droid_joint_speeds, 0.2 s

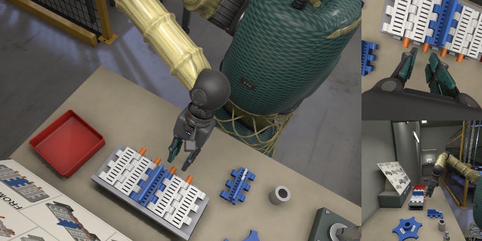R joints 131 30 69 124 101 69 81, 593 12 87, 32 4 -95, 14 -99 0, 30. Torso joints 430. Camera 837 137 762, -42 -25 -87, -63 77 8

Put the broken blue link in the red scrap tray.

[0.11, -0.22, 0.16, -0.10, 0.21, 0.05, 0.11, 0.73, 0.000]
